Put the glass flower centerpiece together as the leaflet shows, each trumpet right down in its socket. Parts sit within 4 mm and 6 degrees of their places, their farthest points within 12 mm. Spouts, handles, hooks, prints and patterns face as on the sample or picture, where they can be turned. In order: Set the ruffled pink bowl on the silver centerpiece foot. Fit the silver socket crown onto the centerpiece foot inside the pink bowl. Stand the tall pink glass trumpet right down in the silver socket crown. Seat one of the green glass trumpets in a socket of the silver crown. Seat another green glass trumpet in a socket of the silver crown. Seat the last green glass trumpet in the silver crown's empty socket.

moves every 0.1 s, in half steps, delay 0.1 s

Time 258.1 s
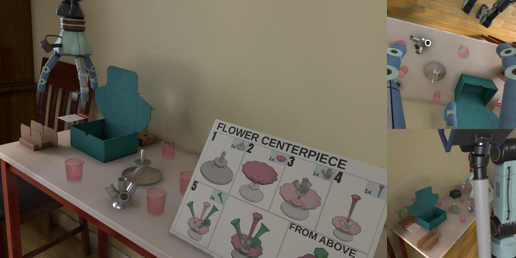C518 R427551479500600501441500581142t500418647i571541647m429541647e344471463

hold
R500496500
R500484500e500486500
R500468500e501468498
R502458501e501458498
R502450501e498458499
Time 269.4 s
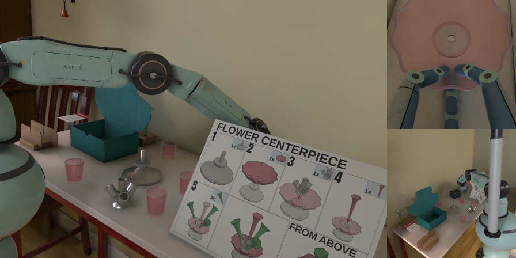C518 R587622471557574465424533445008t500489647i511506646m489507647e477535473

Rt500506500i496498500m499500500
Ri496498500
Ri496498500
Rt500503498i499499499m502498499
R500500500t500510494i490494493m512492493
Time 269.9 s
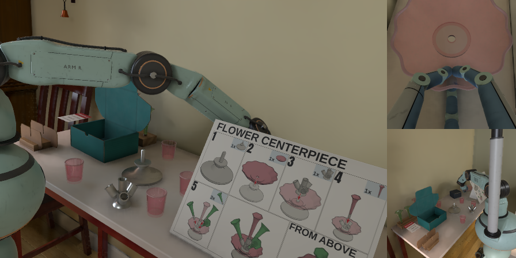C518 R587622471557574465424533445004t500493648i507505647m488507647e477535473

R500494500495500494500t500518489i481488485m521487486
R499486502491500485500t500520487i478487483m523486483
R498474503489500479500t500516491i483489488m519488488
R498468503485500473500
R498466503482500471500t500516490i482488487m519488487
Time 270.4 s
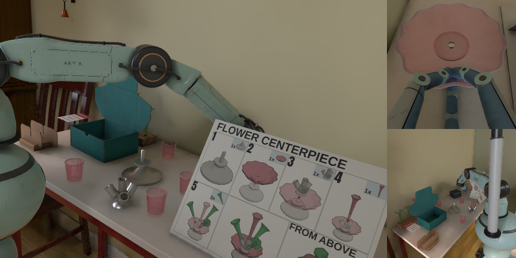C518 R587617471567562459429539442000t500495647i506504646m490506646e476530476

R498464503480500470500t500519488i479487484m522486485
R499464504483500469500t500521486i477487481m524485482
R498468503484500472500t500522486i476486480m525484481
R499476502485500476500
R499482502491500483500t500521486
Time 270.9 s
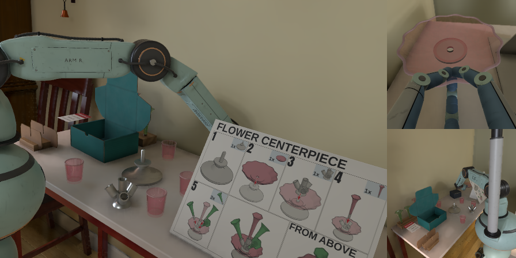C518 R587608471580537452440546435000t500495647i506504646m491507646e475529481

R499490502495500491500
hold
hold
hold
R486480505
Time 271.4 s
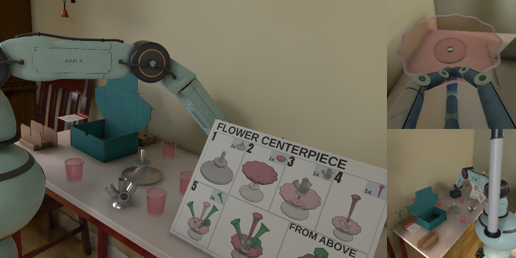C518 R587607471581533451441547434000t500495646i506504646m490507646e474529481

R470462512498498499500
R446452524
R425456535499498502500
R414456543499496502500
R409460546499496502500
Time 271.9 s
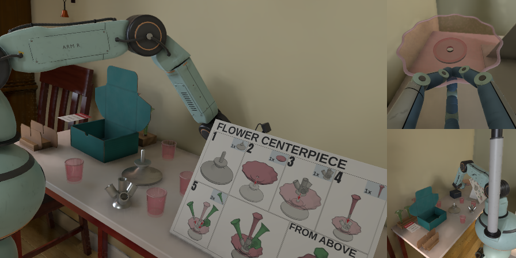C518 R571596479582534454443546432000t500495646i506504646m491507646e468508487

R409464543499498502500
R407466545499496502500
R406470544499496502500
R401472543499496502500
R401476540499496502500i476487480
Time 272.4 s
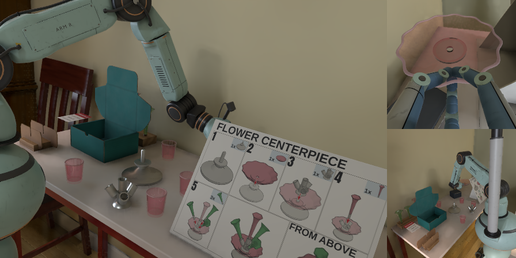C518 R545587491583536458445545430000t500495646i506504646m491507646e455490494

R401480537499496502500
R399484536500494503500
R398486535502494501500
R396488531502494501500
R394492529500494503500
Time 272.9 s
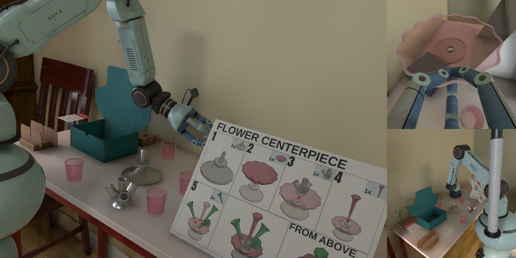C518 R518583500585538463448545427000t500495646i506504646m490507646e440479501

R394494527500494503500
R392498525499494502500
R395500522500494500500
R396504521502494501500
R393506518502492501500
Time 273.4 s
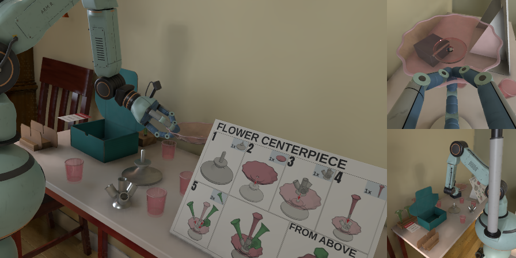C518 R489583507586541470452544424000t500495646i506504646m490507646e424473507

R392508515502492501500
R391512514503492502500
R392516513503494502500
R391518510502494501500
R391520507503492500500
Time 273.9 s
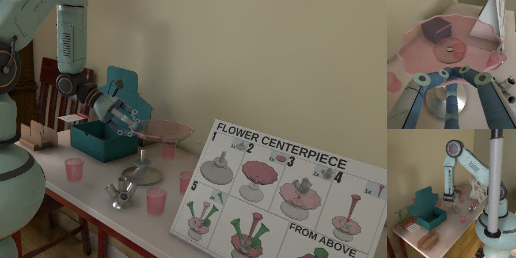C518 R460586511587544478457546422000t500495646i506504646m490507646e406473515

R398522505503492500500
R406526504503494500500
R435526503502496501500
R466522504502498501500
R490512503
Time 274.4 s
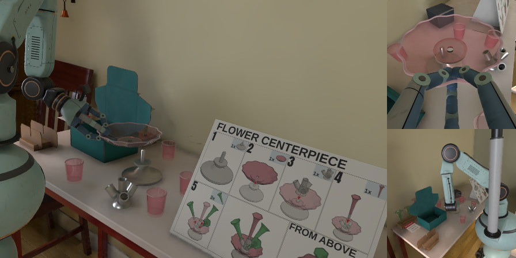C518 R440592513588545485462548421000t500495646i506504646m491507646e390478522

R497504500
hold
hold
hold
R515504509
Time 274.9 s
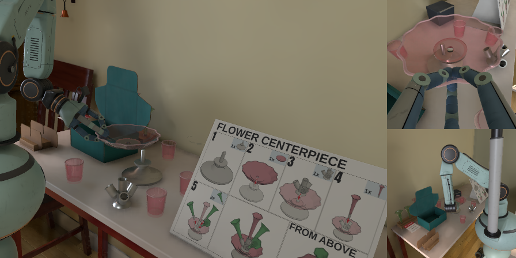C518 R439593513588545484461548421000t500495646i506504646m491507646e389478522

R530508520
R536508522i475487481
R531508519
R523508510
R519510502
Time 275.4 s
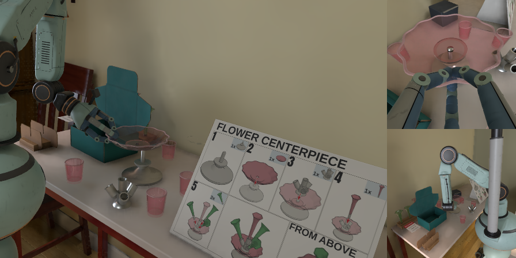C518 R447596517588545484461547421000t500495646i506504646m490507646e397480523

R517512498
R515512497
R510510497
R507512498
R503514500
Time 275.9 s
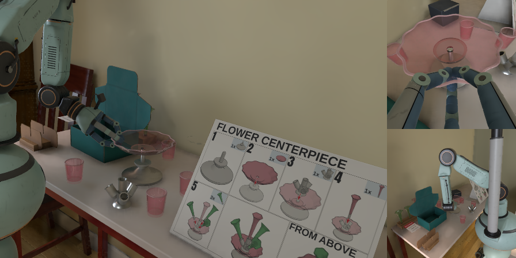C518 R451599517588545484461547421000t500495646i506504646m490507646e400484525

R500516500i475487480
R497512500
hold
R500498500
hold
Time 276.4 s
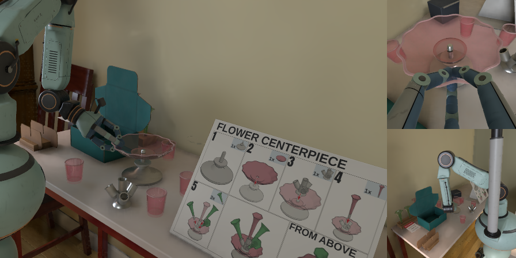C518 R451602517588545484461548421000t500495646i506504646m490507646e400487527

R500500500
R498508499
R498516499
R500518500
R500518500
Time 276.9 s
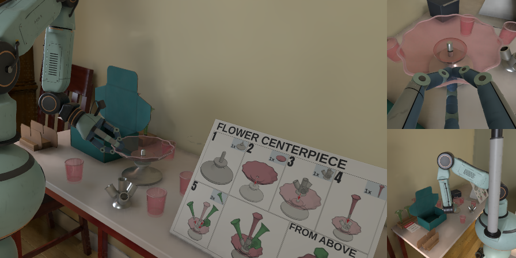C518 R451605517588545484461547421000t500495646i506504646m490507646e400490529

R500518500
R500518500
R500510500
hold
hold
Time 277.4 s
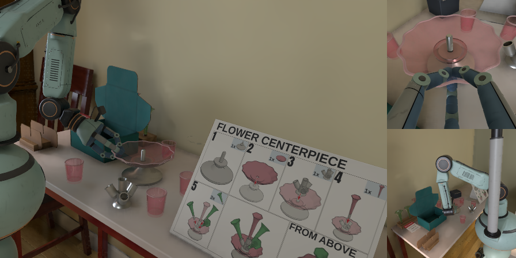C518 R451608517588545484461547421000t500495646i506504646m490507646e401493530

R500500500500500500500t500516490i480490486m519487487
Rt500506497i493496496m507495496
Rt500499500i501500500m499500500
R497498500t500497500i503502500m498501500
Rt500495500i504503500m496502500
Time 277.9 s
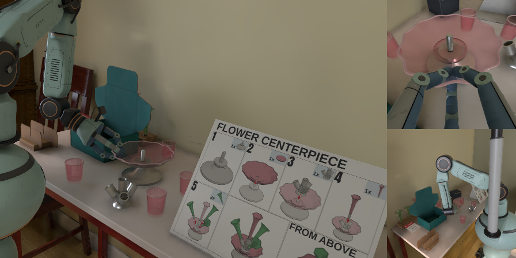C518 R451608517588546484461547421004t500493647i508505646m488508646e401493530

R500500500t500480499i514508500m486508500
Ri515508500m481510499
Rm488506500
Rm498501500
hold
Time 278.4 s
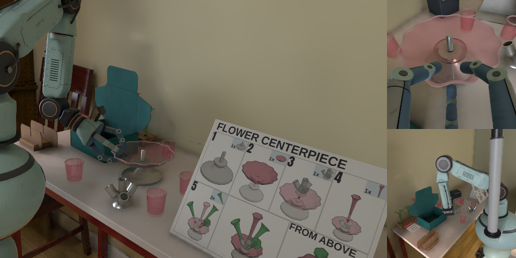C518 R451608517588545484461547421040t500473646i522513646m473516646e401493531

hold
Rm502499500
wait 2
R478492503t500502499i497499499m502498499
R455482509502500501500t500508498i490494497m509494497
R444478510503504502500t500503499i496498499m504498499
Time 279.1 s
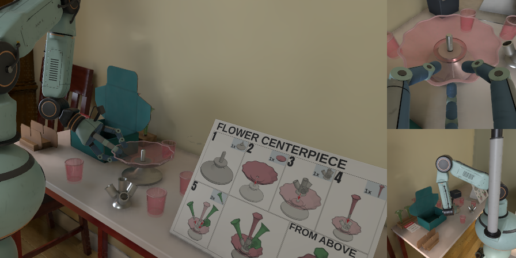C518 R448607517588545484461548421036t500474646i522513646m477513646e396491530

R443474509505508506500t500508498i489494496m511494496
R448462505509516512500t500495502i505503502m495503502
R456450499513524515500t500495502
R473440486517528518500
R487432477515530519500
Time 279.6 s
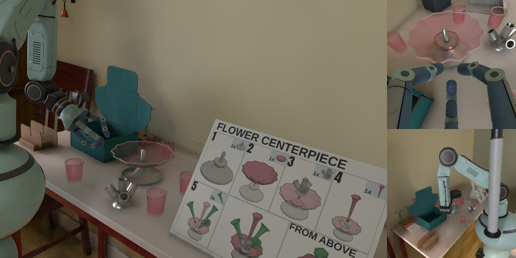C518 R434597518580555477446550432033t500475646i520512646m479512646e389474519

R504432468514530518500
R515436464515530517500
R525440458516532515500
R530448455515532514500
R536456450513530515500
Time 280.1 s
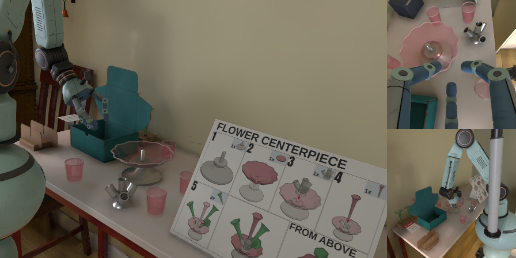C518 R436580508561572467422547459037t500474647i522513646m477513646e398453493

R540464445513530515500
R545474441515532514500
R546486440515532514500
R548500438515530514500
R548512438515530514500
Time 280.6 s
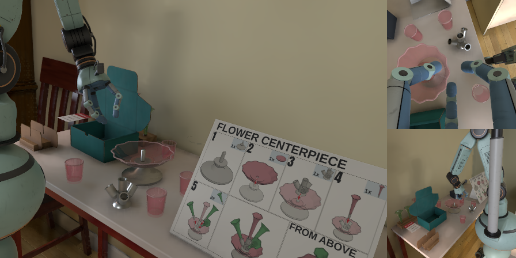C518 R447574492540584464408539490037t500474647i522513646m477513646e403446474

R546526440513530515500
R542540442515530517500
R540550445516530515500
R536556450516528515500
R529562456516526515500
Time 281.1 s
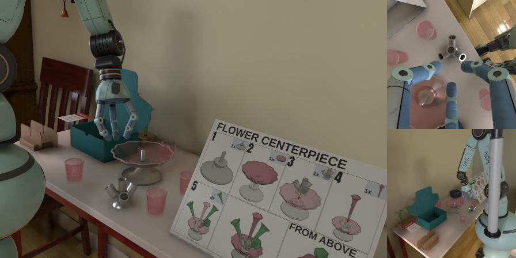C518 R458584477516594469405523521037t500474647i522513646m477513646e417449472

R524564463516524515500
R515556477513514510500
R505542491506506505500
R498522499
hold
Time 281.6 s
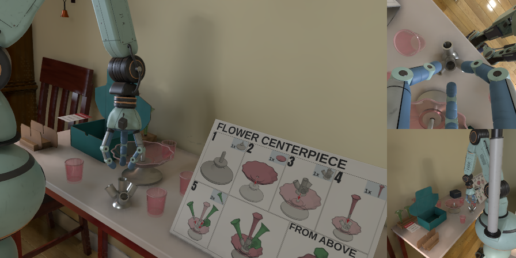C518 R462598470502598478408510537037t500474647i522513647m477513646e432456473

R500500500
hold
R500502500t500501500
R504514498t500506498i493496498m507496498
R506530495500500497500t500502500i499499500m502499500
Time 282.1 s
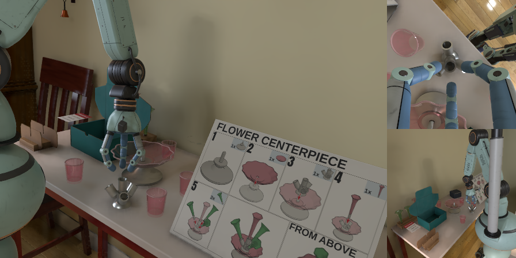C518 R463600470502597478408511537035t500475646i522512646m478513646e433457474

R505540496t500507497i490495496m509495496
R501544498t500498501i502501501m498501501
R500540500t500498501
R500530500
R500514500
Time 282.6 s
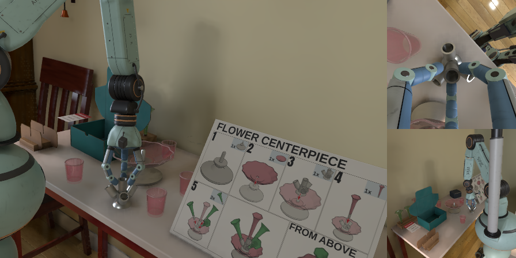C518 R463610469503597478408512537032t500476647i520512646m479512646e442465478

hold
hold
R500500500t500505500i496498500m504498500
hold
Rt500505500i496498500m504498500
Rt500505500i495497500m504498500
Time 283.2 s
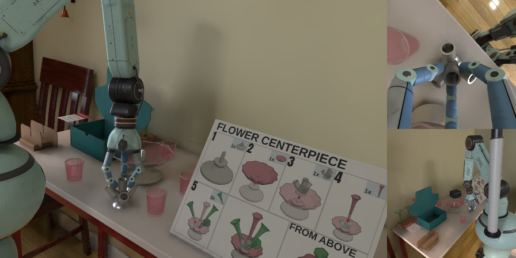C518 R463611469504597478408512537026t500480647i518510647m482511646e442465478

Rt500505500m504498500
Rt500505500i499500500m502499500
Rt500505497i493496496m507496496
Rt500510494i485492491m514492492
Rt500515491i480488487m519489488
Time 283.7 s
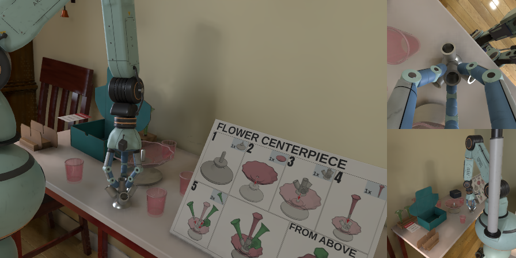C518 R463611469504597478408512537020t500483646i516509647m484509646e442465478

Ri481489488m518490489
Rt500514493i482489489m518490490
hold
hold
hold
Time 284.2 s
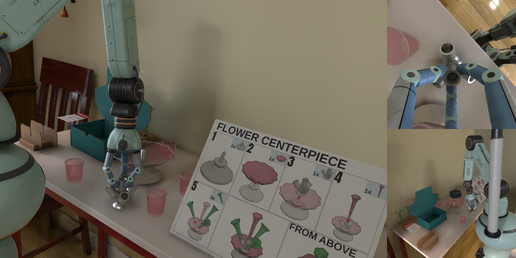C518 R464611469504597478408512537018t500484646i515508646m485509646e442465478

R500480500500502500500
R502458501500504500500
R506434505498512493500
R510416513496520489500
R515408527496528489500
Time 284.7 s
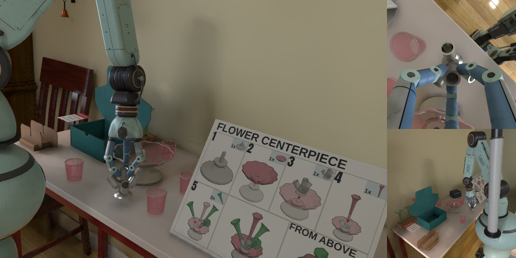C518 R465598470506597476412516545019t500484646i515509646m485509646e432456474

R519408540497532490500
R523414553498534493500
R525422562498534496500
R525436575503534500500
R523452585506534502500
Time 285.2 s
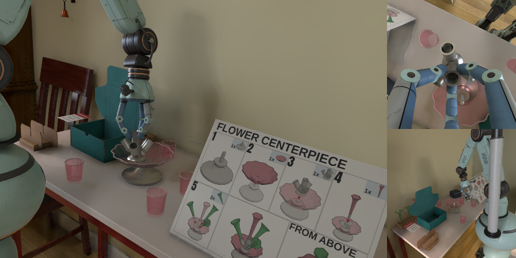C518 R471576486503597474432521570019t500484646i515509646m485509646e420451472

R514472594506532505500
R508488597508530506500
R502508592510524507500
R495520582510520507500
R494530551506512505500
